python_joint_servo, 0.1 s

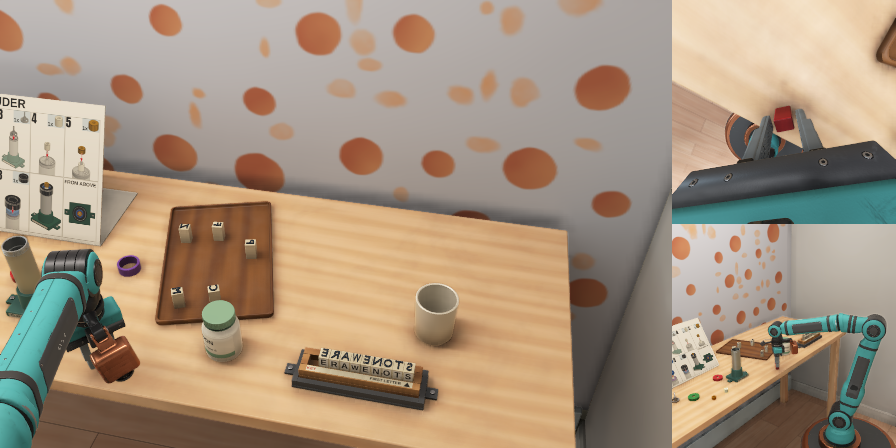R joints 22 -18 120 0 77 150, 440 -152 36, 0 0 -100, 14 -99 0, 33. Camera -550 -185 1118, 69 -33 -65, -44 -90 -1
arm.servo_j([0.379, -0.309, 2.098, -0.004, 1.351, 2.624])
arm.gripper.move(0.033)

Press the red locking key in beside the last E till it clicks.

arm.servo_j([0.379, -0.309, 2.102, -0.005, 1.347, 2.624])
